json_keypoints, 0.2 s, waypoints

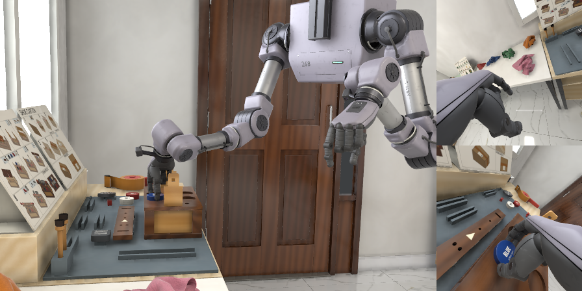R 511 -288 120, 0 1 -100, -36 -93 -1, 46, tips 16 16 124, 23 77 125, 5 76 125, -12 43 55, -28 40 51. L 380 300 294, 0 0 -100, -100 0 0, 38, tips 15 -10 124, 24 -82 125, 5 -44 74, -11 -40 66, -27 -38 59. Base. Camera 1228 884 438, -63 -77 -12, -77 63 2
{"right": {"points": [510.5, -288.8, 239.8, 522.6, -257.0, 120.1, 498.9, -318.4, 119.5], "thumb": [15.6, 15.6, 124.2], "index": [23.2, 76.7, 125.3], "middle": [5.0, 76.0, 125.2], "ring": [-11.8, 42.9, 55.4], "little": [-27.8, 40.4, 51.0]}, "left": {"points": [379.5, 300.1, 413.7, 351.0, 300.3, 293.6, 408.8, 300.2, 293.8], "thumb": [14.8, -10.2, 124.0], "index": [23.7, -82.4, 125.5], "middle": [5.0, -43.7, 74.2], "ring": [-11.3, -39.9, 65.9], "little": [-27.1, -37.7, 59.5]}, "base": [0.0, 0.0, 0.000]}

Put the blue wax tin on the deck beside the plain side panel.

{"right": {"points": [511.1, -288.7, 238.8, 522.6, -255.7, 119.1, 498.3, -319.3, 118.6], "thumb": [15.6, 14.9, 124.2], "index": [23.2, 77.7, 125.3], "middle": [5.0, 77.0, 125.2], "ring": [-11.5, 41.7, 56.6], "little": [-27.4, 39.6, 51.0]}, "left": {"points": [380.5, 300.8, 413.7, 351.4, 300.1, 293.7, 409.5, 299.6, 293.7], "thumb": [14.2, -9.9, 124.0], "index": [24.1, -82.0, 125.3], "middle": [5.0, -43.7, 74.3], "ring": [-11.5, -40.3, 65.1], "little": [-27.1, -37.9, 59.3]}, "base": [0.1, 0.3, 0.000]}
